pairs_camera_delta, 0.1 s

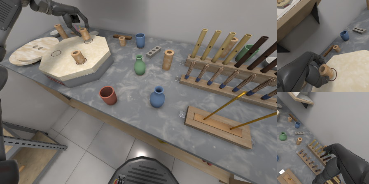R 252 -136 98, 7 56 83, 18 -82 54, 96, tips 15 -12 123, 21 106 124, 4 106 125, -13 107 122, -28 104 102. L -285 -316 510, 18 43 88, -62 75 -24, 32, tips 15 -21 124, 24 -68 125, 6 -68 124, -10 -42 56, -22 -41 51. Base. Camera 357, -7 -55 -83

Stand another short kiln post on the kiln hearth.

R: rotation rx=+0.0 ry=-0.1 rz=+0.1 | L: position x=+1 y=+1 z=+1 grip=-14 thumb thumb_x=+1 thumb_y=-15 thumb_z=-3 index index_x=-1 index_y=+8 index_z=-2 middle middle_x=+0 middle_y=+4 middle_z=-1 ring ring_x=+0 ring_y=+0 ring_z=+0 little little_x=+0 little_y=+0 little_z=+0 | base forward=+0 left=+0 turn_left=+0.0
